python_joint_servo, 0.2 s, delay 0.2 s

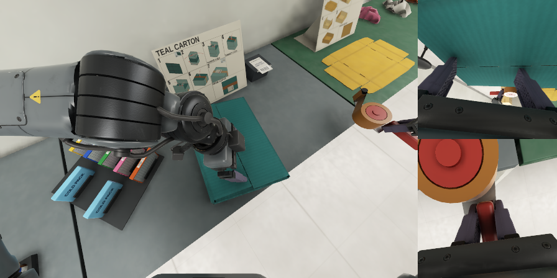R joints 103 58 -139 23 -54 52 -135, 523 -765 88, 40 7 -91, 46 -88 13, 26. L joints 116 27 -87 123 -53 21 110, 334 -77 252, -3 -55 -84, 100 -5 0, 94. Torso joints 357. Base. Head 0 64. Camera 221 0 598, 44 0 -90, 0 -100 0
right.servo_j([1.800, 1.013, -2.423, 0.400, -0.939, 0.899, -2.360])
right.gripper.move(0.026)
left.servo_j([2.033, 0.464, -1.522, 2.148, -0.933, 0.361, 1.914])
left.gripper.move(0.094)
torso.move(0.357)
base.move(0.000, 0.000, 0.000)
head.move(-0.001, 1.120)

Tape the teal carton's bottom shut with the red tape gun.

right.servo_j([1.803, 1.016, -2.422, 0.400, -0.939, 0.905, -2.362])
right.gripper.move(0.000)
left.servo_j([2.028, 0.483, -1.528, 2.155, -0.938, 0.356, 1.908])
base.move(-0.003, -0.002, -0.009)
